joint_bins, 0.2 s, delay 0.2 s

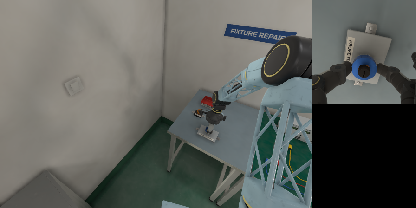R joints 8 38 10 107 -11 36 22, 700 1 59, 0 -1 -100, 98 -21 0, 44, tips 0 -34 176, 30 99 175, 0 33 178, -30 105 172. Torso joints 479. Camera 22 223 838, 72 17 -67, 23 -97 0

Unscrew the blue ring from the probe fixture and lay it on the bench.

143 132 147 127 110 134 64 49 128 128 128 128 128 128 128 128 128 128 128 128 128
